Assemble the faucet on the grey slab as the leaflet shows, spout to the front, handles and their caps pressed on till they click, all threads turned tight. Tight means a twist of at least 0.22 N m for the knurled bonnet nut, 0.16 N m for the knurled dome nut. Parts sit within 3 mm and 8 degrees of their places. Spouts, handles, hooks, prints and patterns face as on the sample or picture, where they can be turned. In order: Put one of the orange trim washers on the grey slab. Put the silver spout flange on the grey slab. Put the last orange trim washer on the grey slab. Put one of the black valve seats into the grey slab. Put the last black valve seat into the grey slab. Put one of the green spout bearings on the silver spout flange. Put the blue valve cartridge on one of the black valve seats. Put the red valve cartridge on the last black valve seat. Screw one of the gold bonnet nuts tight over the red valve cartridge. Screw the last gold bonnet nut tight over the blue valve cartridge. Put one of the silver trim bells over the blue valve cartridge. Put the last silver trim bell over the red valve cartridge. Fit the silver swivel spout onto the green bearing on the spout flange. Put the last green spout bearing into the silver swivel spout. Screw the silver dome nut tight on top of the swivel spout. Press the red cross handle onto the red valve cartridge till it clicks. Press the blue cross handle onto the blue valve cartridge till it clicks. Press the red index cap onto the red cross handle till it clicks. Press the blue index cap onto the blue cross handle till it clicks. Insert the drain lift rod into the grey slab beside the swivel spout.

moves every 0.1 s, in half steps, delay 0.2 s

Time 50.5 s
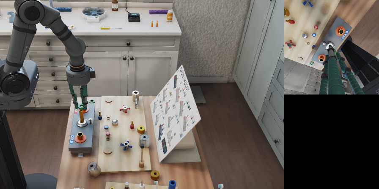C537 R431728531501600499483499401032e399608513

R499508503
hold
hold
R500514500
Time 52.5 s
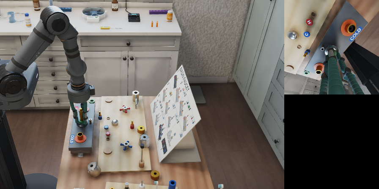C537 R430754534500600500483500401031e416624525

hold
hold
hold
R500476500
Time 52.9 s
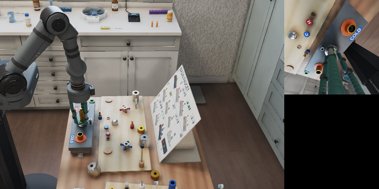C537 R430754534500600500483500401041e416624525

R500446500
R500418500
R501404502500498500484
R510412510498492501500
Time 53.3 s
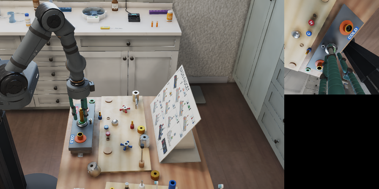C537 R430747534500600500483500401041e413619523

R523434524498480501500
R545464548499460503500
R562488566499442503500
R569508571498430501500
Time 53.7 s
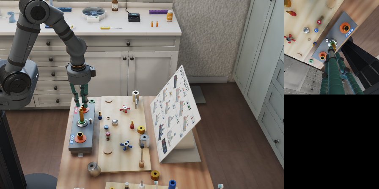C537 R433730537501600500493500400025e402610517

R565526567499430498500
R548552549501452497500
R529574532502480499500e552554540
R515584515
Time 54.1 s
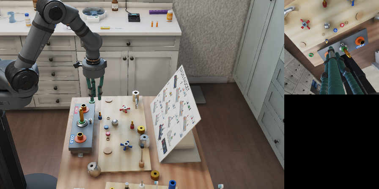C537 R447733552500600500541500409026e413614528

R504580503
R499554498501500497500
R497524499
hold
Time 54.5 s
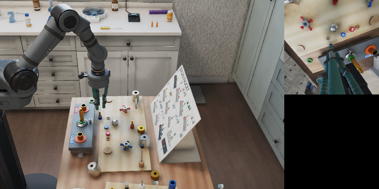C537 R449750554499600500545500411025e424625535

R499502498
hold
hold
hold
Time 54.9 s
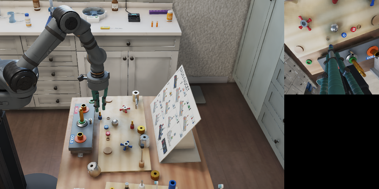C537 R449751554500600500545500411026e425627536

hold
R500512500
R500528500
R500540500
R500542500
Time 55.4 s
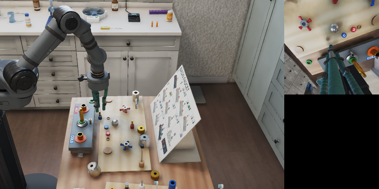C537 R449752554500600500545500411026e425628536

R500534500
R500524500
R500512500
R500504500500498500481
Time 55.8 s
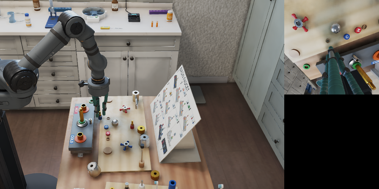C537 R449761554500600500545500411025e429634539

R500500500500500500500
R500500500500504500500
R500500500500502500500
hold
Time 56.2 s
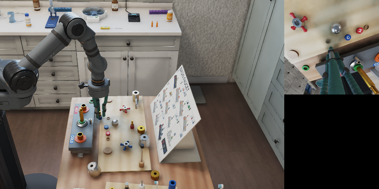C537 R449762554500600500545500411019e430635539

hold
R500478500500500500496
R500452500
R500424500500500500504
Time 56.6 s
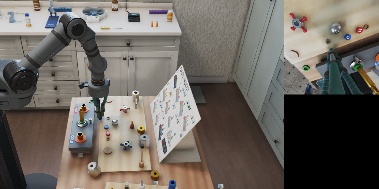C537 R449762554500600500544500410010e430635540

R500406500
R499396498
R498396492
R491410475
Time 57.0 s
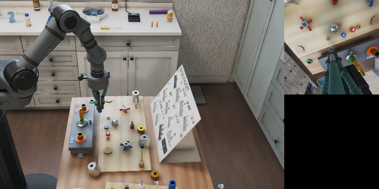C537 R449747554501600500544500410009e423624535

R482428455
R475452429
R467474411
R464488401
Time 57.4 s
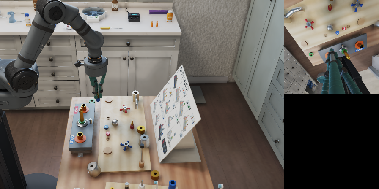C537 R447728549501600500544500410009e412613526

R463494400
R464496401
R463500404
R466514414
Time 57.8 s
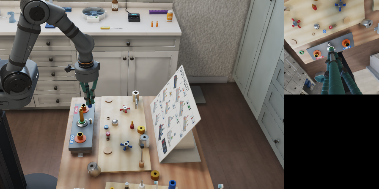C537 R440724529501600501544500410009e402608512

R472532429
R483560452e524524482
R491578475
R497574490
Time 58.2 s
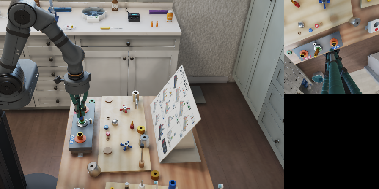C537 R433727511500600501544500410009e397608503

R499556498
R500530500
hold
hold
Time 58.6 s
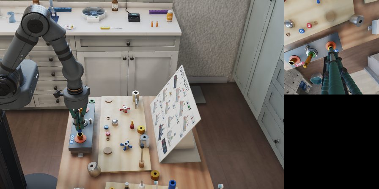C537 R432742507500600500544500410009e408615503

hold
hold
R500506500
R500512500
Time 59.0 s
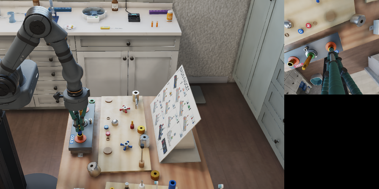C537 R432743507500600500544500410009e408616503

R500514500
R501512502
hold
R500502500
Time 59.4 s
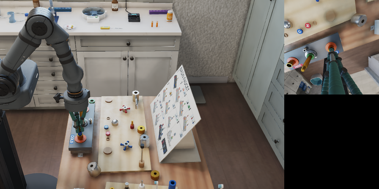C537 R432745507500600500544500410009e410617503

hold
hold
R500510500
R500520500
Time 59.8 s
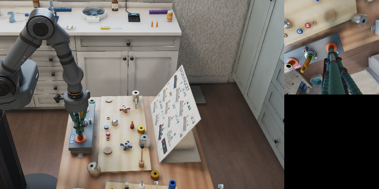C537 R432746508500600500544500410009e411618503

R500524500
R500524500
R500520500
hold
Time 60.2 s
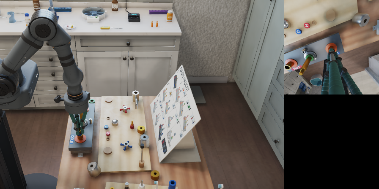C537 R432748508500600500544500410010e412619504

hold
R500510500
R498502501501500502510
R498500501
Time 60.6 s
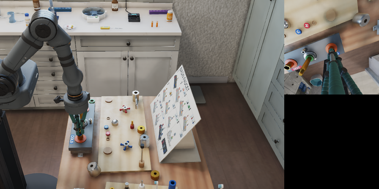C537 R432749508501600500544500410009e413619504

hold
hold
hold
hold
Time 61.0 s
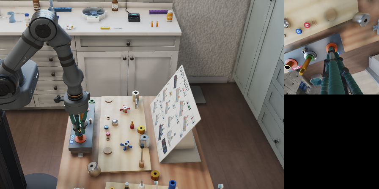C537 R432748508500600500544500410019e412619504

R502476499
R503450501500500500506
R510440506500498500500
R523446512500496500500
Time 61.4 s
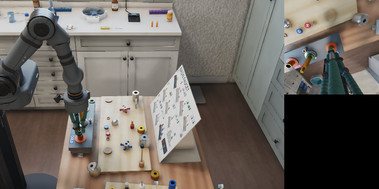C537 R432745508500600500544500410020e411618503

R550472525500488500500
R573500537498482501500
R590518546498478501500
R599526550500478500500
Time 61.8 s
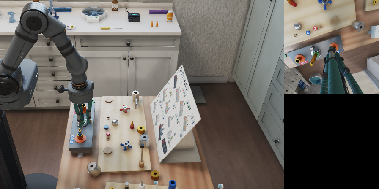C537 R439736511500600501550500413025e406613504

R599528550500476500500
R598528549499476498500
R598528549501476497500
R599528550501478497500
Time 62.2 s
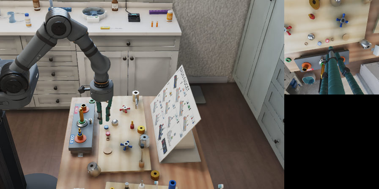C537 R460742522499600500564501423025e423621512

R599526550501478497500
R595526548501478497500
R580524540501480497500
R559518529500486496500
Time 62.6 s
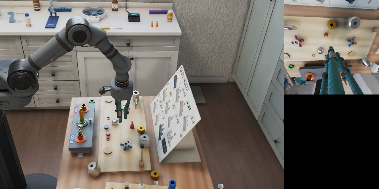C537 R480747533499600500576501435025e438632521

R532512517498492497500
R512506505
R503504501
hold
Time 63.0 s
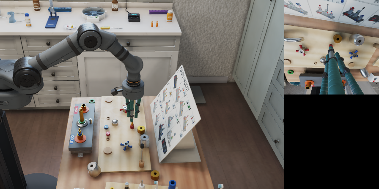C537 R491751539499600500582500442025e447640526

hold
hold
hold
R500512500
R500528500
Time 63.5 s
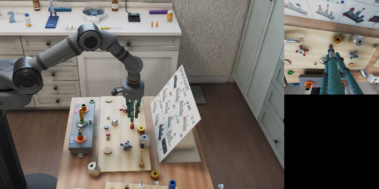C537 R491751539500600500582500442025e447640527

R500540500e506530499
R500542500502500499500
R499536498
R500524500
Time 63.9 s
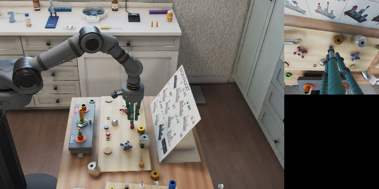C537 R491756539500600499582500442025e449644527

R500512500
R500504500500498500481
R500500500500500500500
R500500500500504500500
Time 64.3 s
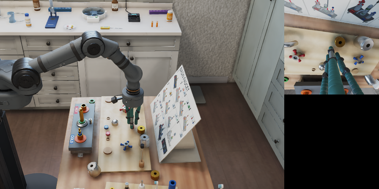C537 R491762539500600500581500442025e450648527

R500500500500502500500
hold
R500500500500498500500
R500500500500498500496
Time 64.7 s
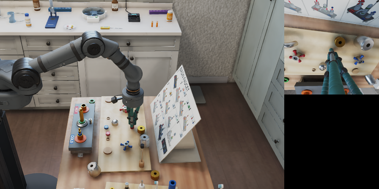C537 R491762539500600500581500441010e450648527

R500500500500500500500
R500500500500500500504
hold
hold
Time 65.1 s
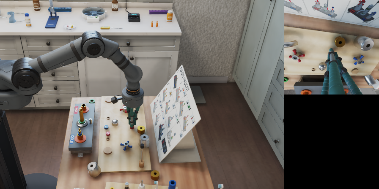C537 R491762539500600500581500442009e450648527

R495478503
R483458507
R458450514
R430454523
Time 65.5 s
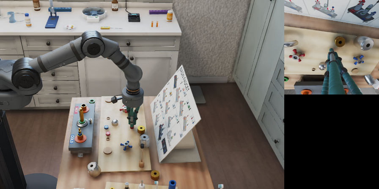C537 R491761539500600500582500442009e449647527

R412462531
R402470534
R400474535
R400476535
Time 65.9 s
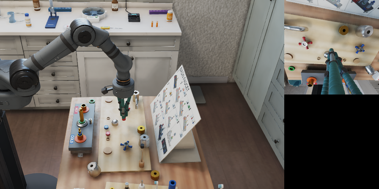C537 R478751543501600500582499442009e439635528

R398476534
R398476534
R399474536
R400476535
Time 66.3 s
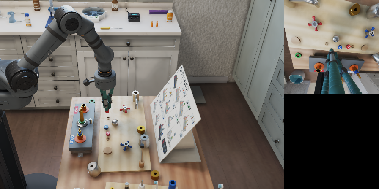C537 R456746550501600500582499442009e426624532

R410480532e444476510
R426488527e452486508
R450506516
R474522510
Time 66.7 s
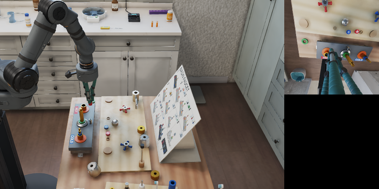C537 R435741557501600500582499442009e412617535

R491520505
R499508503
hold
hold
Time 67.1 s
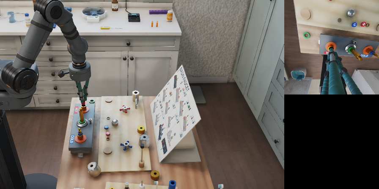C537 R428743560500600500582500442009e409618538

R500506500
R500512500
R500514500
R500512500
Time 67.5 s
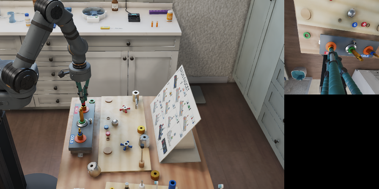C537 R428744560500600500582500442009e410618538

hold
hold
hold
R500510500
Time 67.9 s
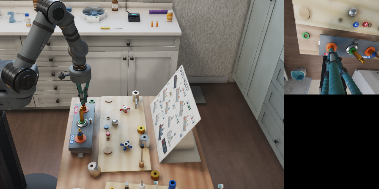C537 R428746560500600500582500442009e411620539

R500518500
R500524500
R500524500
R500520500
hold
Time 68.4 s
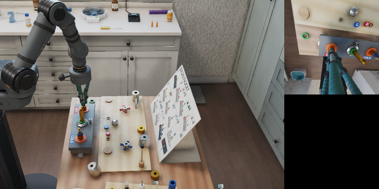C537 R428748560500600500581500442010e412621540

hold
R499508498
R499502498500500500510
R499500498
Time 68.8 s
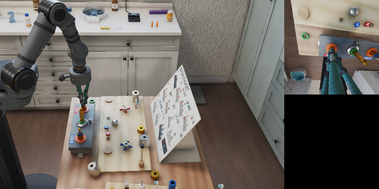C537 R428749560500600500582500442009e412622541

hold
hold
hold
hold
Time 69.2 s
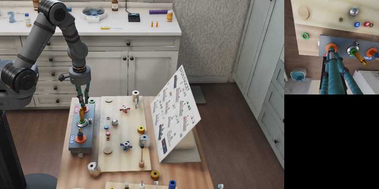C537 R428748560501600500582500442019e411621540

R500480500
R502456499
R508438498
R518438495498498501532
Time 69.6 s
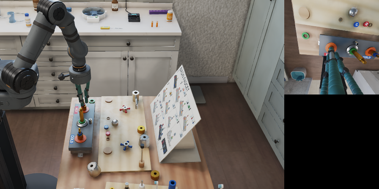C537 R428745560500600500581500442020e411620539

R539458488498484501500
R560484480500468500500
R578510472500458500500
R589526467500454500500
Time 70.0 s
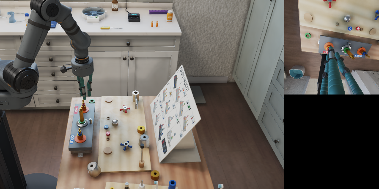C537 R433735558500600500586500449028e408614533

R592534465500454500500
R595534465499454498500
R595532465499454498500
R595532465499454498500
